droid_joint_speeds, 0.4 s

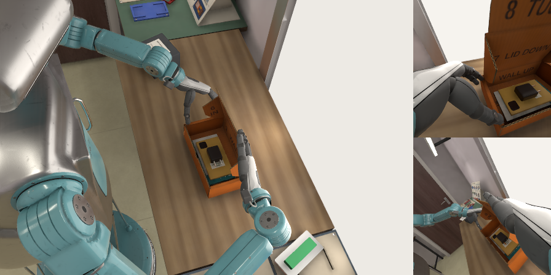R joints 28 38 -21 97 112 -74 11, 401 -124 1042, -59 75 -31, 80 61 -4, 30, tips 57 103 74, 27 143 97, 4 154 101. L joints 31 42 -50 105 38 -42 62, 481 114 876, -2 -58 -81, -100 0 3, 88, tips 19 6 124, 22 -97 125, 4 -96 125. Torso joints 357. Base. Camera 148 -522 1883, 26 47 -84, 92 -39 6

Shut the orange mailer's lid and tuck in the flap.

[-0.52, 0.19, 0.01, 0.75, -0.56, 0.46, -0.18, 0.70, 0.000, 0.000, 0.000, 0.000, 0.000, 0.000, 0.000, 0.000, 0.000, 0.00, 0.00, 0.00, 0.00, 0.00, 0.00, 0.00, 0.25, -0.006, -0.006, 0.000, -0.003, -0.002, 0.000, 0.000, 0.000, 0.000, 0.000, 0.000, 0.000, 0.000]
